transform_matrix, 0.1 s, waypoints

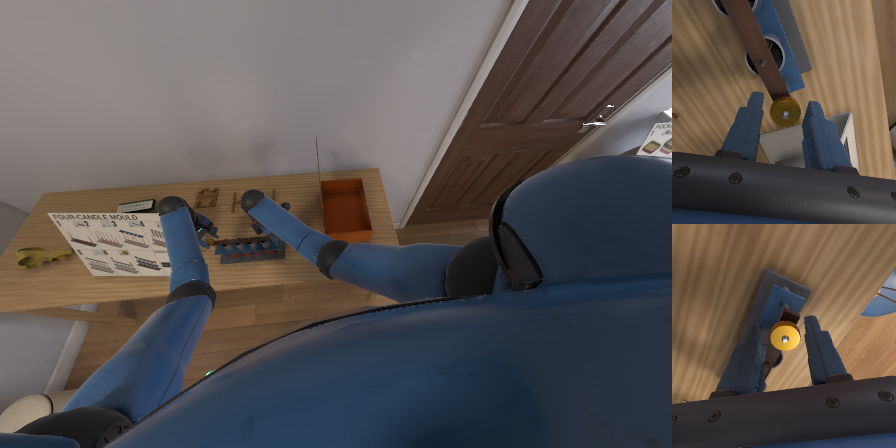R 549 59 957, -1 -1 -100, -94 -33 1, 38. L 616 290 955, -1 0 -100, -64 77 0, 38. Base. Camera 92 -24 1739, 46 -18 -87, -37 -93 0
right matrix: 0.333 -0.943 -0.005 0.549 -0.943 -0.333 -0.007 0.059 0.005 0.007 -1.000 0.957; gripper: 0.038
left matrix: -0.766 -0.643 -0.006 0.616 -0.643 0.766 -0.002 0.290 0.006 0.003 -1.000 0.955; gripper: 0.038
base: 0.000 0.000 0.000

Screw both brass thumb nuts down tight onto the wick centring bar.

right matrix: 0.844 -0.537 0.000 0.548 -0.537 -0.844 -0.008 0.059 0.004 0.007 -1.000 0.957
left matrix: -0.326 -0.945 -0.005 0.616 -0.945 0.326 -0.004 0.290 0.005 0.004 -1.000 0.955
base: -0.001 0.000 -0.001
